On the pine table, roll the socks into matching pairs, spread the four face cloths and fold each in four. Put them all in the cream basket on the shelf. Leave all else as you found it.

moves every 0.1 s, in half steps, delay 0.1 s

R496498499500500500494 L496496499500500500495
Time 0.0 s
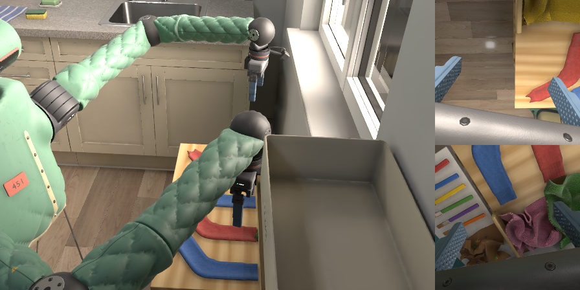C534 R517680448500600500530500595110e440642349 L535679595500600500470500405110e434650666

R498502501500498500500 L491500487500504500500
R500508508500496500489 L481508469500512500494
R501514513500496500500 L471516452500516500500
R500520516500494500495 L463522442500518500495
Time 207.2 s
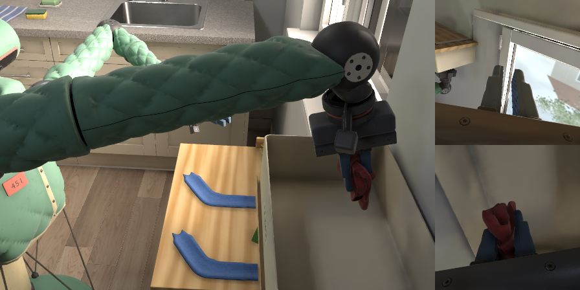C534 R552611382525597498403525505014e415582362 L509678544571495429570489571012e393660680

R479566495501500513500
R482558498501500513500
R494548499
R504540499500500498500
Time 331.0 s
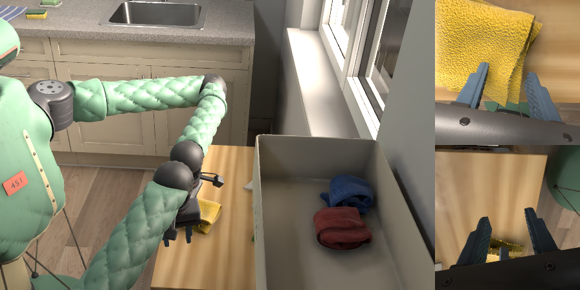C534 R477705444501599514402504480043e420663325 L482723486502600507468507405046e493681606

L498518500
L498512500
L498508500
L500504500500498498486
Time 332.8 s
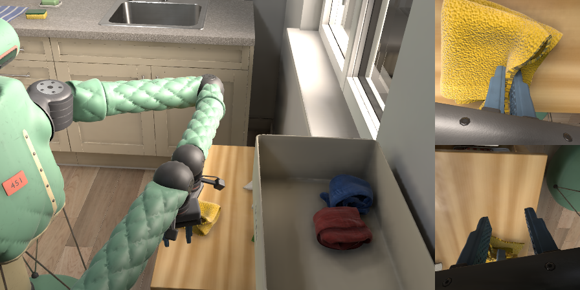C534 R477705444501599514402503480043e420663325 L483727489502600507469507405007e491683610

L502478511500500500500
L504470515
L505464520
L506458526498500500500
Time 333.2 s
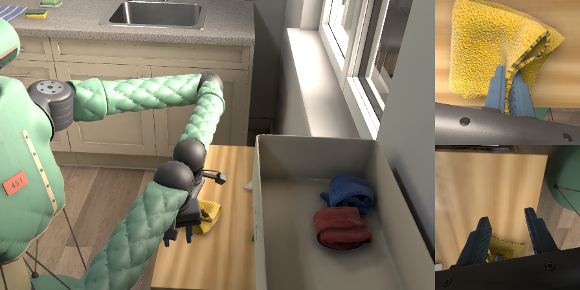C534 R477705444501599514402503480043e420663325 L484723491502600507469507405007e490682611

L509456531e484476533
L512460536
L514462543500500502500
L515468549498500501500
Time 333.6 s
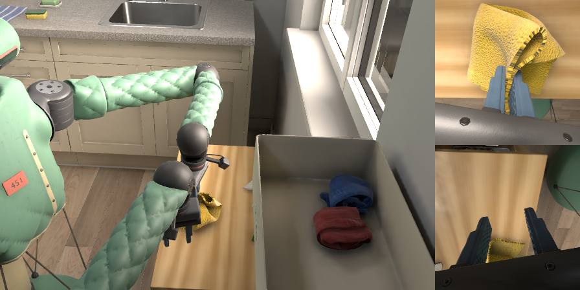C534 R477705444501599514402504480043e420663325 L486715498502600505469506405007e487677618

L516474551
L518482554498500500500
L519488556498500501500
L517498556
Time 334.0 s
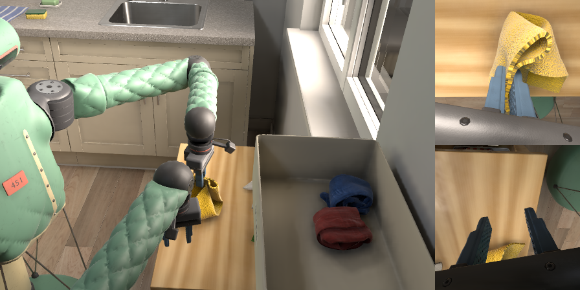C534 R477705444501599514402503480043e420663325 L490711510501600503468504405007e479674630

L516504551
L509504531498500500500
hold
hold
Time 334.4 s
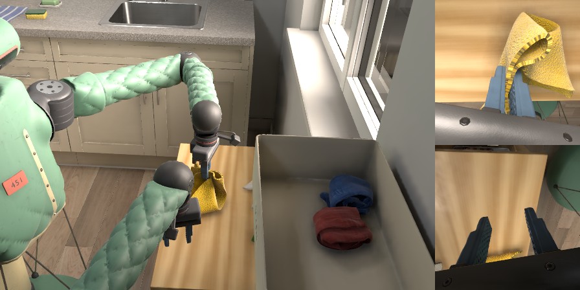C534 R477705444501599514402503480043e420663325 L493712518500600502469502405007e471674639

hold
hold
hold
hold
L498500500500500500509
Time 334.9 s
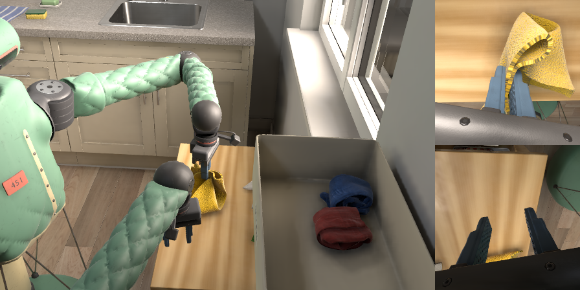C534 R477705444501599514402503480043e420663325 L493712518500600502469502405007e471674640

L498504500500500500517
L497506497
L497504495
L497502495
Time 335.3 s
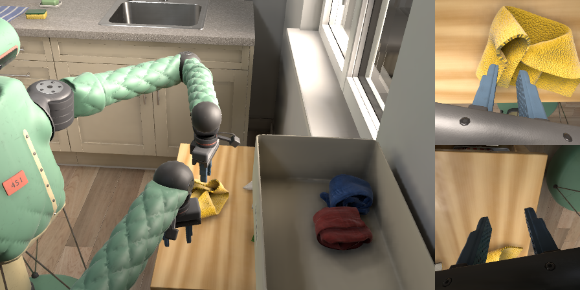C534 R477705444501599514402503480043e420663325 L493713518500600502468502405024e471675640

hold
hold
hold
hold
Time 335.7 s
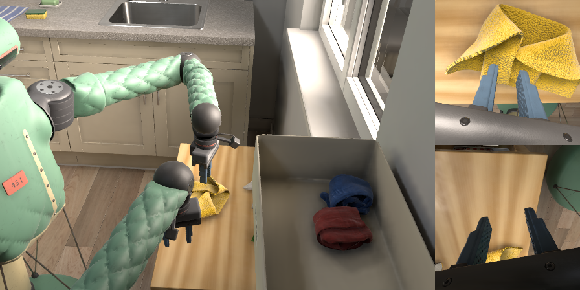C534 R477705444501599514402503480043e420663325 L493714518500600502469502405024e471675639

hold
hold
hold
hold
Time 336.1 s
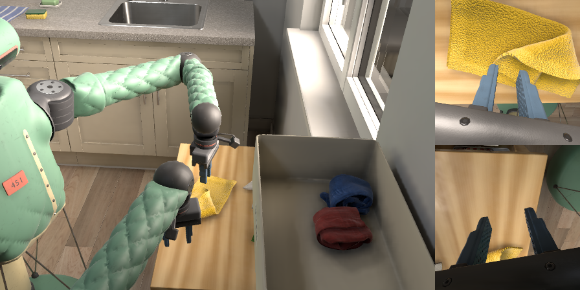C534 R477705444501599514402503480043e420663325 L493714518500600502469502405024e471675639

hold
hold
L498504501500512500500
L497512505498526501503e495502505
L496520509498532501500
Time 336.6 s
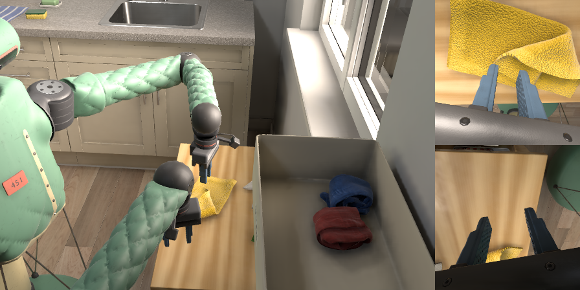C534 R477705444501599514402503480043e420663325 L493715518500600502463501407024e470675640

L495520511498532501500
L495524511498532501500
L495526511495532503500
L496526507495532503500
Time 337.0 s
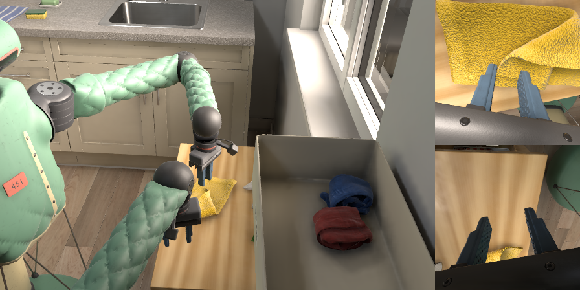C534 R477705444501599514402503480043e420663325 L493719520499600500445499417027e468676643

L495522503498530501500
L496520501500520500500
L496518499
L498516500
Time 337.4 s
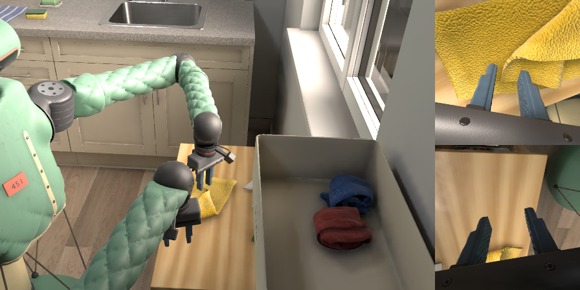C534 R477705444501599514402503480043e420663325 L492725521497600498429497429027e465678645

L498514500
L498512500
L497510497500500500492
hold
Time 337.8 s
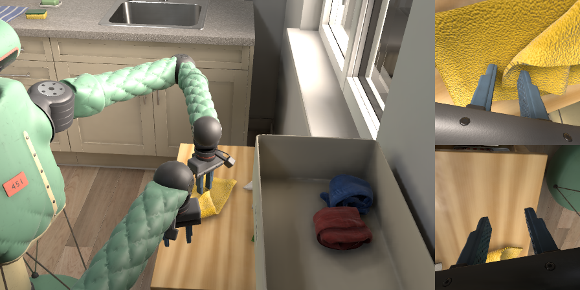C534 R477705444501599514402503480043e420663325 L492728522497600498429497430027e465680645

L495500495500500500490
L493498494500500500490
L491498494500500500491
L491498494
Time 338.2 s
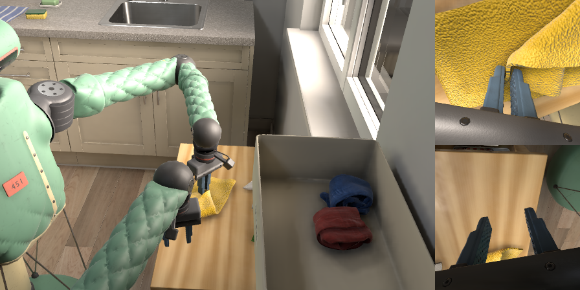C534 R477705444501599514402503480043e420663325 L491729521497600498429496430009e465680645

L493498494500500500495
L493498494
L493498494
L492488492500498498500
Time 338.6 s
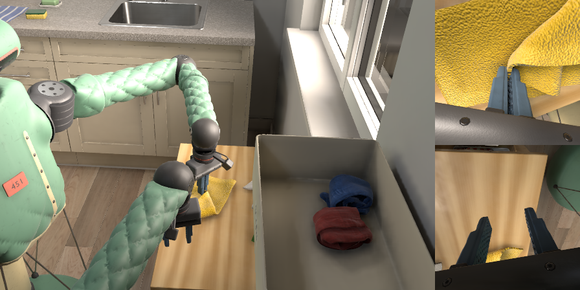C534 R477705444501599514402503480043e420663325 L490729520497600498429496430002e466680644

L490476489
L489466485500496500500e516486483
L489462485500494500500e516488483
L492474490
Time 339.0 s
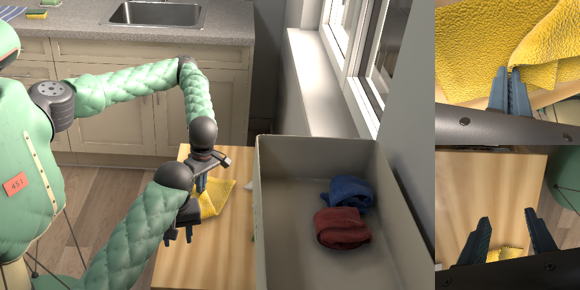C534 R477705444501599514402503480043e420663325 L489725518498600498430497428002e468679642

L495490495500498500500
hold
hold
hold
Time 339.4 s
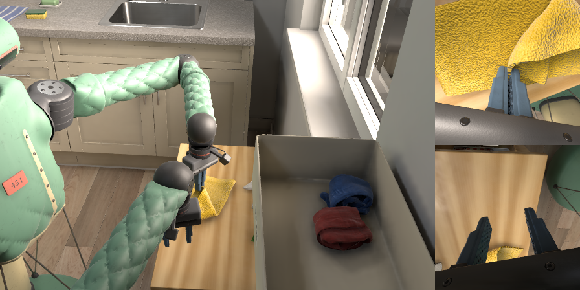C534 R477705444501599514402503480043e420663325 L488722517498600498432497427002e469678641

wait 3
L497494497500498500500
L491482487500494500500
L483468475500490498500
L477464466502488499500
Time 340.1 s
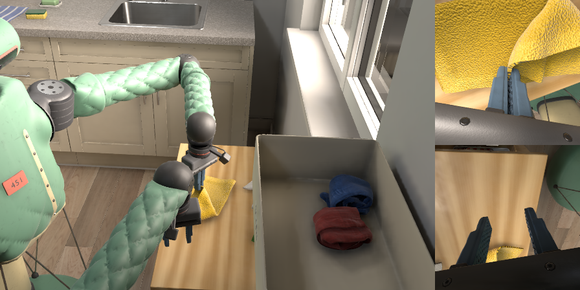C534 R477705444501599514402503480043e420663325 L487720515498600498434497425002e469678641

L474468463502486500500
L471476458502484500500
L470482456500482498500
L470494454500482498500
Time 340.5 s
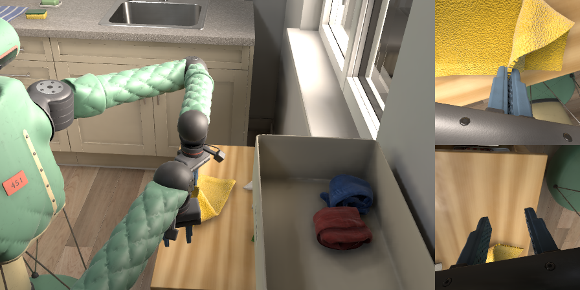C534 R477705444501599514402503480043e420663325 L482715506499600499443498418002e478677631

L470502456500482500500e534504453
L471512458502482500500
L473520460502484499500
L474528465500486498500
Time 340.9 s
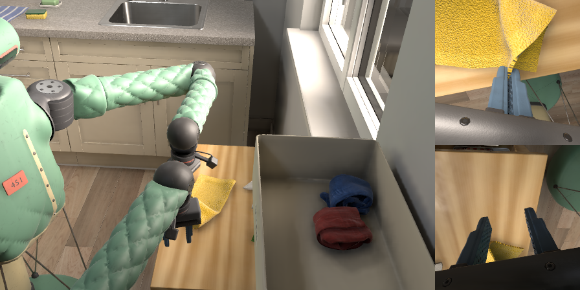C534 R477705444501599514402503480043e420663325 L477716498499600500453499412002e483677624

L478530470500488498500
L481532475500490500500
L486532480500492500500
L489530485500494500500
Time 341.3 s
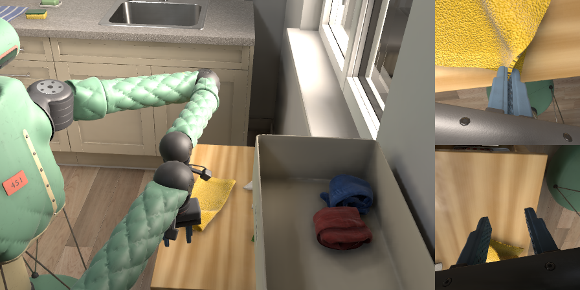C534 R477705444501599514402503480043e420663325 L473723492500600500460500408002e488681616

L492526490
L493514494500498500500
hold
L498498500
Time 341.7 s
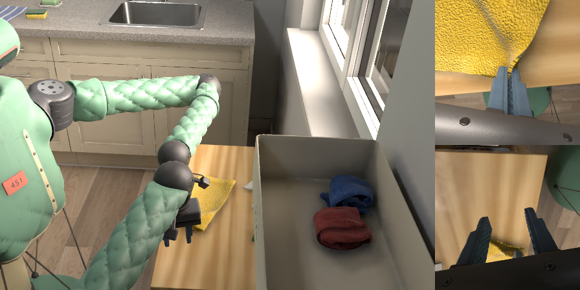C534 R477705444501599514402503480043e420663325 L472728491499600500462500408002e489685614

hold
L498498500
hold
L497498497
L495498495
L494496490500498498515
L493494486
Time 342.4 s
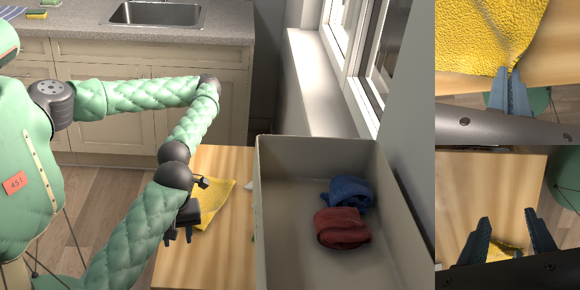C534 R477705444501599514402503480043e420663325 L471728490499600500462500408002e489685614

L492490484500500500523
L492484484
L493478486500500500504
L496470491
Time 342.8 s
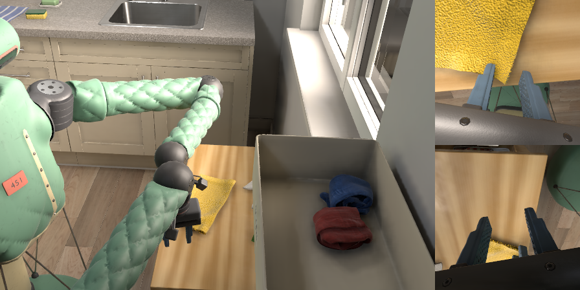C534 R477705444501599514402503480043e420663325 L470727487500600500462500407031e491685610

L501468504
L509472521
L520478538e479480544
L526478547e471482551
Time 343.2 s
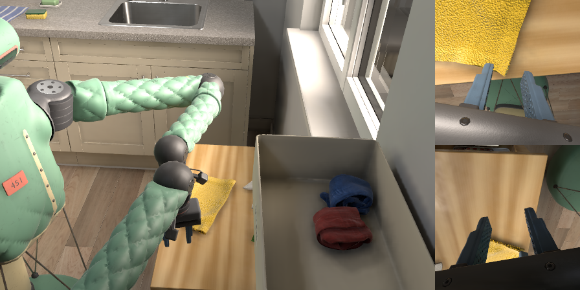C534 R477705444501599514402504480043e420663325 L471721488500600500462500407035e491682611

L528476552500500500503
L530476555
L533480559
L535484560
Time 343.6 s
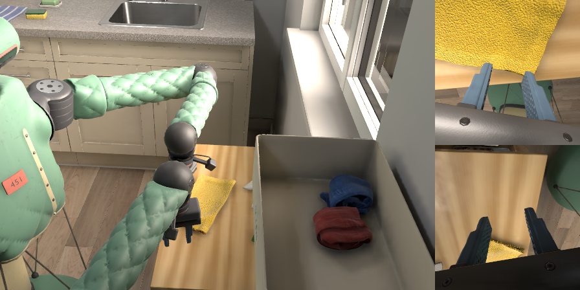C534 R477705444501599514402503480043e420663325 L478717500500600500462500407038e481677627

L533490558
L536496556500498500500
L539502561498498501500
L542508564496498501500
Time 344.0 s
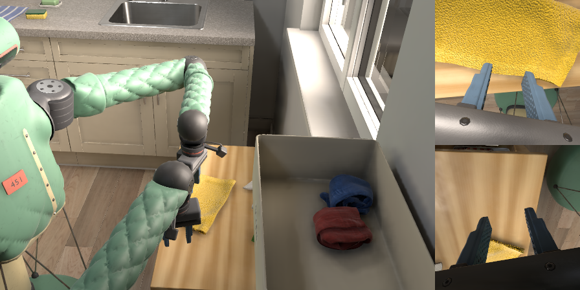C534 R477705444501599514402503480043e420662325 L485715511499600500463499407038e474676635

L542510564496498501503
L544510564
L543510562498498500500
L540510557498498501500
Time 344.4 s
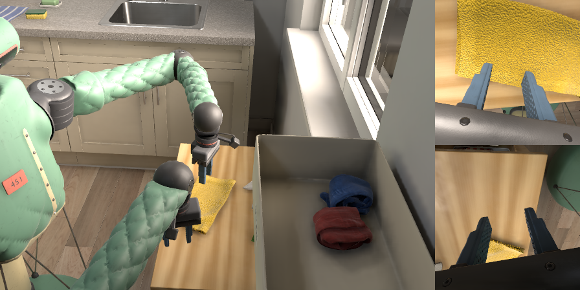C534 R477705444501599514402504480043e420663325 L494718525498600497464496407038e462676648

L533510549496498501503
L526506537496498501503
L515504524498498500503
L506500510
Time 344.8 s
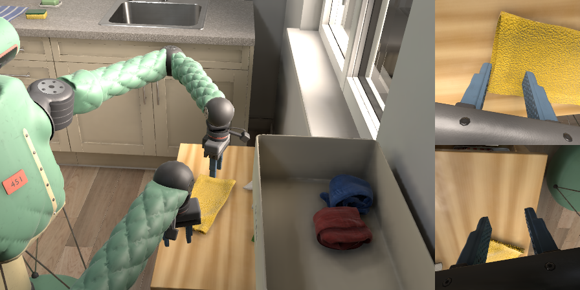C534 R477705444501599514402503480043e420663325 L501720536497600494465493407041e454675655

hold
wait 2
L498496500
hold
hold
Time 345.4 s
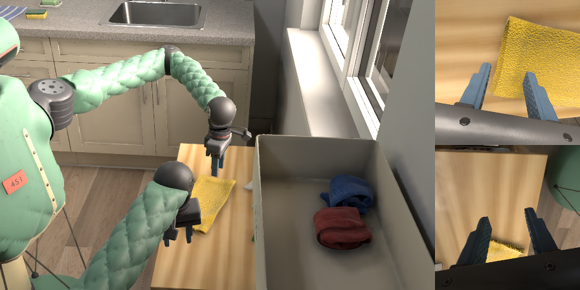C534 R477705444501599514402503480043e420663325 L503721537497600494466493406041e453675655

hold
L499506498e507498496
L497516495500502500497
L497520495
L497520495498502501500
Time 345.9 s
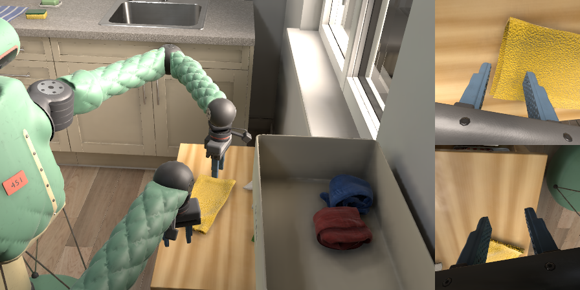C534 R477705444501599514402503480043e420663325 L503723537497600494465493407038e453675655

L499518498498502500500
L498514500
L496512499
L496514499
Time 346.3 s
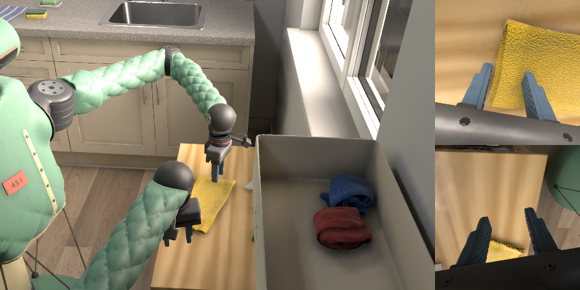C534 R477705444501599514402503480043e420663325 L503727536497600493464492407038e453676655

L499512498
L499508498
L499504498
L498502500500500500487
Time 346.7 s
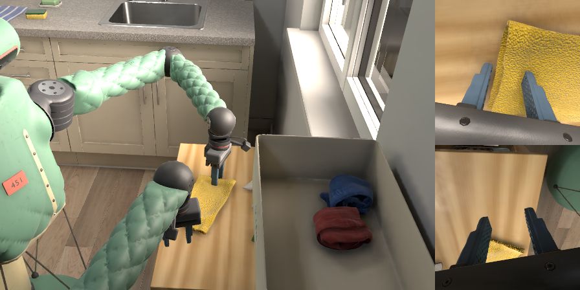C534 R477705444501599514402503480043e420663325 L502730536497600493464492407038e453677655

L495502495
L495502488500500500474
L493502486
L493502486502500500493
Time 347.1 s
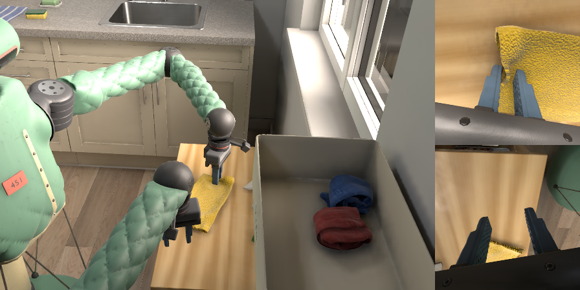C534 R477705444501599514402504480043e420663325 L502730535497600492464492407013e453677655

L491502486502500500493
L492504484
L493504488
L494504492
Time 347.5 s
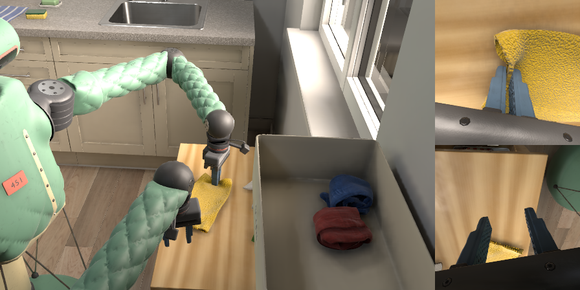C534 R477705444501599514402503480043e420663325 L501730533497600493464493407006e456678653

L495504495
hold
hold
hold
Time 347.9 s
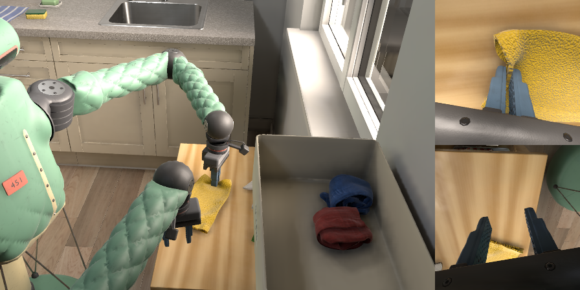C534 R477705444501599514402503480043e420663325 L501730532497600493464493407006e456678653

L496492493
L495478488
L492468484500500500490
R496496499 L490460481
L487458476
